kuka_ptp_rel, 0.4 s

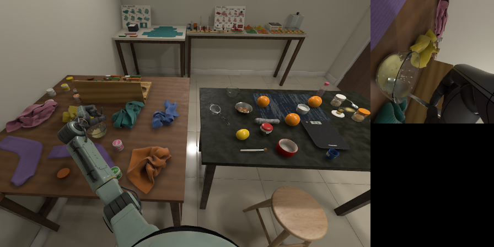R joints -44 39 78 -38 -55 -37, 754 433 109, 79 -42 -43, 49 87 4, 0, tips 22 45 129, 25 64 130, 8 53 80, -13 50 72. Torso joints 481. Base. Head 0 44. Camera 112 0 666, 72 0 -70, 0 -100 0

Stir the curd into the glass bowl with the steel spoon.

PTP_REL {A1 0.31, A2 4.46, A3 -8.55, A4 -1.61, A5 3.38, A6 2.91}
GRIP(0.3)
